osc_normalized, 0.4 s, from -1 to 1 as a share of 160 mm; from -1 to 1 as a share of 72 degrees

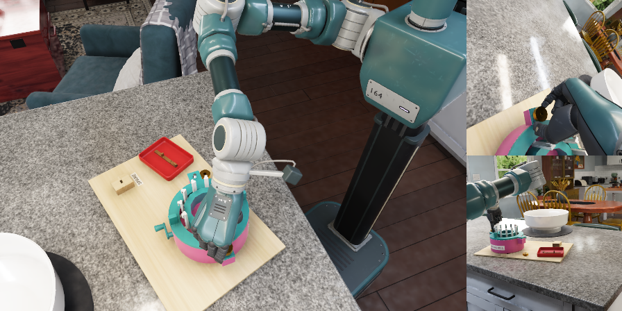R 609 28 107, -1 -5 -100, 85 52 -4, 16, tips 15 25 124, 15 69 125, 7 43 73, -9 40 66, -21 39 60. Base. Camera 785 282 721, -41 -52 -75, -78 62 -1

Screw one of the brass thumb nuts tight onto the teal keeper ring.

[-0.002, 0.001, -0.002, -0.004, -0.007, -0.157, 1.00, 0.004, 0.051, -0.013, 0.010, -0.056, -0.012, 0.000, -0.001, -0.014, 0.000, 0.002, -0.011, -0.001, -0.001, -0.013, 0.000, 0.000, 0.000]
